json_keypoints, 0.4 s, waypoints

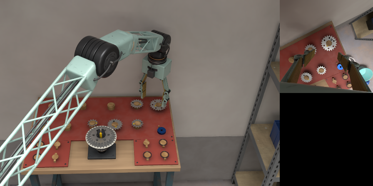R 885 -594 99, -2 2 -100, -55 -83 0, 106. Base. Camera -514 -428 1343, 76 -5 -65, -4 -100 3
{"arm": {"points": [887.4, -595.7, 219.0, 919.9, -541.1, 99.3, 850.4, -646.0, 98.7]}, "base": [0.0, 0.0, 0.000]}

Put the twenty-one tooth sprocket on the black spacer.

{"arm": {"points": [917.0, -624.7, 182.2, 952.4, -572.6, 62.2, 882.1, -677.0, 62.1]}, "base": [-0.4, 0.0, 0.000]}
